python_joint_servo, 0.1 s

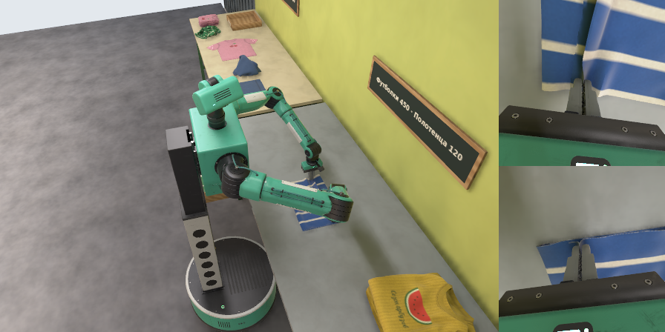R joints 81 29 -122 90 -100 54 -26, 562 -170 820, -1 -1 -100, -100 -3 1, 3. L joints 75 30 -113 90 75 -60 -21, 561 148 822, 1 0 -100, -100 -2 -1, 3. Torso joints 760. Base. Camera -40 -1236 2297, 13 73 -68, 97 -23 -6
right.servo_j([1.408, 0.514, -2.128, 1.567, -1.742, 0.947, -0.454])
right.gripper.move(0.003)
left.servo_j([1.315, 0.522, -1.979, 1.573, 1.301, -1.041, -0.373])
left.gripper.move(0.003)
torso.move(0.760)
base.move(0.000, 0.000, 0.000)

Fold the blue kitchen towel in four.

right.servo_j([1.405, 0.513, -2.128, 1.564, -1.743, 0.945, -0.454])
right.gripper.move(0.000)
left.servo_j([1.311, 0.522, -1.979, 1.569, 1.300, -1.039, -0.375])
left.gripper.move(0.000)
